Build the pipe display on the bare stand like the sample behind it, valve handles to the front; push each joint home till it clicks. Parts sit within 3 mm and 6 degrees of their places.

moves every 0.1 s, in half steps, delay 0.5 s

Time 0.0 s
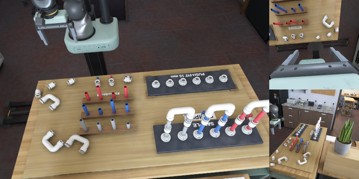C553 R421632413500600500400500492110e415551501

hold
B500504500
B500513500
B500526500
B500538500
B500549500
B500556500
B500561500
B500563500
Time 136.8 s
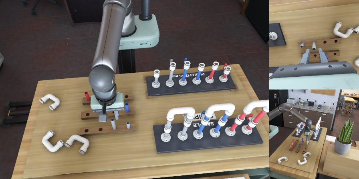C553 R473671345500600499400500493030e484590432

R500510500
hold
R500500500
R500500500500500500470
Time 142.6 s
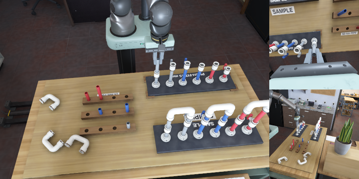C553 R521656404501600499400501492013e494557481

hold
hold
hold
R500496500
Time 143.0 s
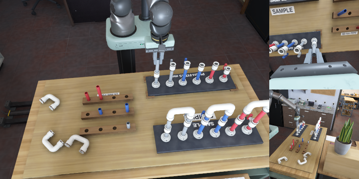C553 R521656404501600499400500492013e494557481

R500484500
R498472495
R495464484
R488470464500500500505
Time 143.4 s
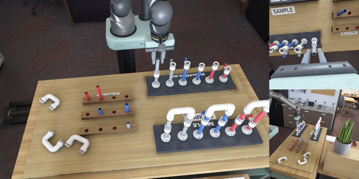C553 R521655404501600500400501492025e494557481

R480488441
R474508422
R473526408
R470534401
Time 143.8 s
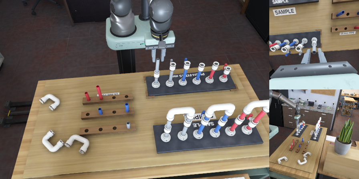C553 R520649402501600500400501492025e493557482

R468538400
R467538402
R465540406
R460544414
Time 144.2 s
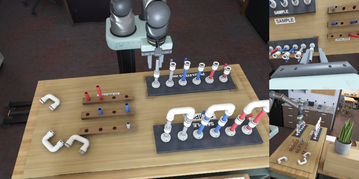C553 R515650386501600500400501492030e496562470

R451550427499500502500e496556436
R442558439
R438564448
R439562457
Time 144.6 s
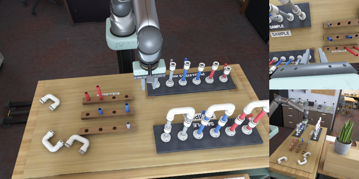C553 R507658365501600500400501492030e497574451

R453554470
R472540480
R487528491
R496514498
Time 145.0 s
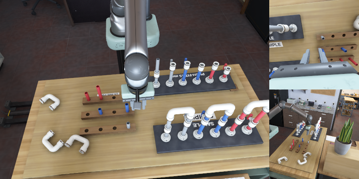C553 R495671351500600501400500492030e494586437

hold
R500500500
hold
hold
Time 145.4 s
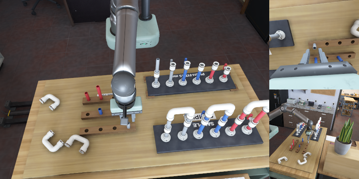C553 R488680346500600500400500492030e491593432

hold
R500510500
R500520500
R500534500
R500540500
R500536500
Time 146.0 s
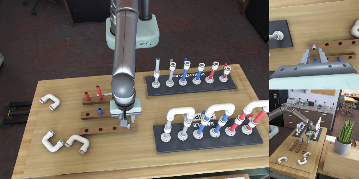C553 R488681346500600500400500492030e491593432

R500522500
R500508500
R500502500
hold
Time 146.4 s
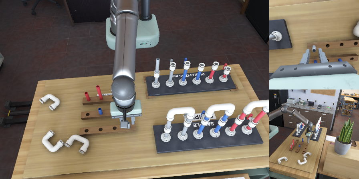C553 R488686346500600500400500492030e491595430

R500500500500500500470
hold
hold
hold
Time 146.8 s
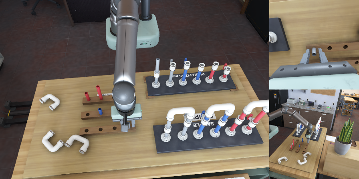C553 R488690346500600500400500492030e491596429

hold
hold
R500488500
R500472500
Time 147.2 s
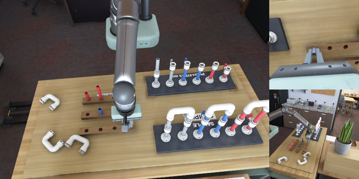C553 R488690346500600500400500492013e491596429

R504450502
R509432509
R521426525
R534428542
R550442559
R560454574
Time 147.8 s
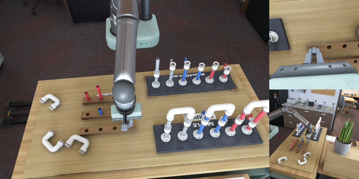C553 R488686346500600500400500492013e491594431

R566460579500500500500
R568460580
R566460579
R566460579
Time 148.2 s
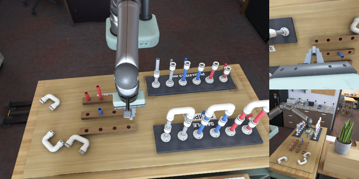C553 R493670353500600500400500492013e494582441

R568460580
R567460582
R567462582
R566462579
